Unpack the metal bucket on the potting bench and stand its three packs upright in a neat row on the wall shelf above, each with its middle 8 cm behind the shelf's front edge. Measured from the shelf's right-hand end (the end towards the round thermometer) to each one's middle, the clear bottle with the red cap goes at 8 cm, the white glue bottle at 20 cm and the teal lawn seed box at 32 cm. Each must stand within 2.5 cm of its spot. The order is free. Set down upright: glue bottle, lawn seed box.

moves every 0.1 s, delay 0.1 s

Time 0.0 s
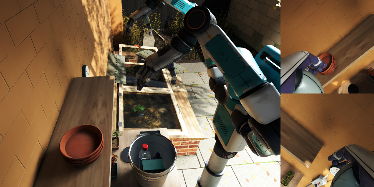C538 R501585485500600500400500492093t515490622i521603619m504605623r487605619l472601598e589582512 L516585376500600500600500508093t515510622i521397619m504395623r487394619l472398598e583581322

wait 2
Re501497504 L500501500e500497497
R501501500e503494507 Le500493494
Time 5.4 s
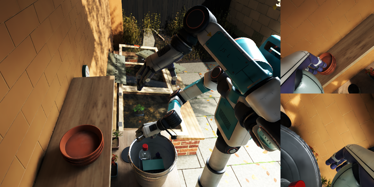C538 R509717422473593527407483467071t515505622i521591623m504591623r488592620l472592603e568700494 L516585376500600500600500508093t515510622i521397619m504395623r487394619l472398598e583573316

R501499502
hold
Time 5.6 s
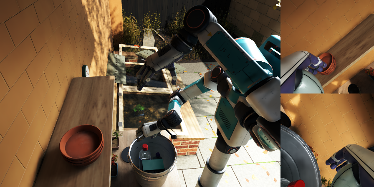C538 R510717423473593526407483467071t515505622i521591623m504591623r488592620l472592603e568700494 L516585376500600500600500508093t515510622i521397619m504395623r487394619l472398598e583573316

hold
R501515500i500499500m500499500
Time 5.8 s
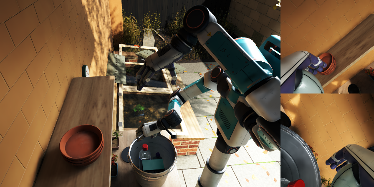C538 R510717423473593526407483467071t515505622i521591623m504591623r488592620l472592603e568700494 L516585376500600500600500508093t515510622i521397619m504395623r487394619l472398598e583573316

R500531500t500504500i500496501m500496500r500497500l500497501
R500537500t500505500i500494501m500495500r500493500l501494502
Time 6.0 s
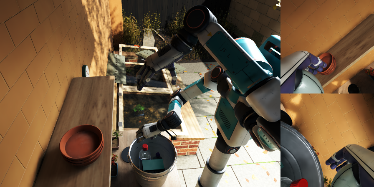C538 R510724423474593527407483467070t515505622i521589623m504590623r488592620l472591603e571701495 L516585376500600500600500508093t515510622i521397619m504395623r487394619l472398598e583573316

R501536500i500494500m500495500r500490500l501492503
R501530499i500497500m500495500r500496500l500497501 L500500500
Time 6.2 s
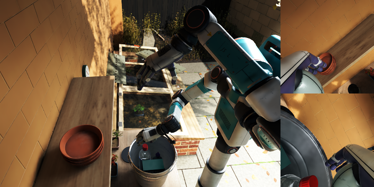C538 R509730423474593527407483467064t515508622i521586623m504587623r488587620l472588605e573702495 L516585376500600500600500508093t515510622i521397619m504395623r487394619l472398598e583573316

R500521499i500498500m500495500r500496500l500498501e504502501
R500510500500500501500t500502500i500497500l500498501
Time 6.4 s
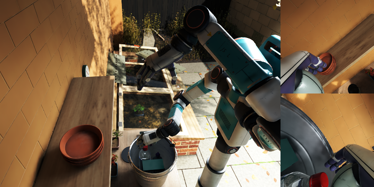C538 R510737422474593527407483467059t515510622i521584623m504583623r488584620l472585606e575704495 L516585376500600500600500508093t515510622i521397619m504395623r487394619l472398598e583574316

Rt500503500
R501500500i500501500
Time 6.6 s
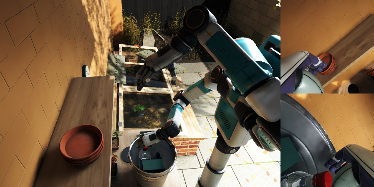C538 R509738423473592527407482467056t515511622i521582623m504582623r488582620l472584606e575704495 L516585376500600500600500508093t515510622i521397619m504395623r487394619l472398598e583574316

Rt500509499i500498500m500497500
Rt500501500i500500499m500499500
Rt500504500i500499500m500499500
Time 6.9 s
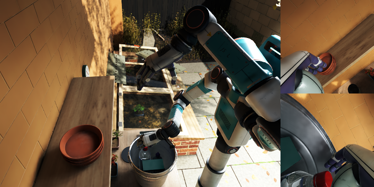C538 R510738423473592527407482467053t515514622i521582623m504581623r488582620l472583606e575704495 L516585376500600500600500508093t515510622i521397619m504395623r487394619l472398598e583574316

R500499499t500498500m500501500
hold
